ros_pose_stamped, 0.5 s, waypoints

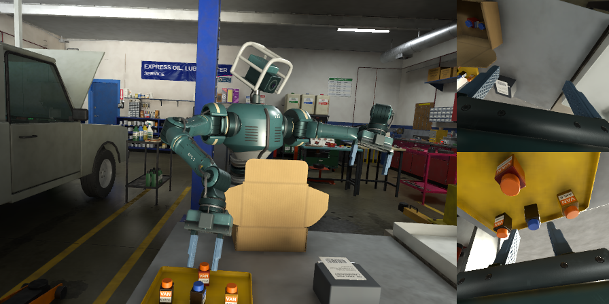R 648 -427 891, 40 -26 -88, 54 84 -1, 48. L 493 227 1088, 14 -31 -94, 42 88 -23, 110. Base. Camera 1301 -643 1243, -92 38 -12, 37 93 5
right_pose: {position: {x: 0.6475, y: -0.4270, z: 0.8910}, orientation: {x: 0.274, y: 0.930, z: -0.072, w: 0.234}}
right_gripper: {position: 0.0480}
left_pose: {position: {x: 0.4929, y: 0.2269, z: 1.0877}, orientation: {x: 0.203, y: 0.964, z: -0.140, w: 0.100}}
left_gripper: {position: 0.1100}
base: {forward: 0.0000, left: 0.0000, turn_left: 0.000}

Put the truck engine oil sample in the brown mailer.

right_pose: {position: {x: 0.6696, y: -0.4414, z: 0.8380}, orientation: {x: 0.290, y: 0.925, z: -0.076, w: 0.232}}
left_pose: {position: {x: 0.4929, y: 0.2268, z: 1.0877}, orientation: {x: 0.203, y: 0.964, z: -0.140, w: 0.100}}
base: {forward: -0.0001, left: 0.0001, turn_left: 0.000}
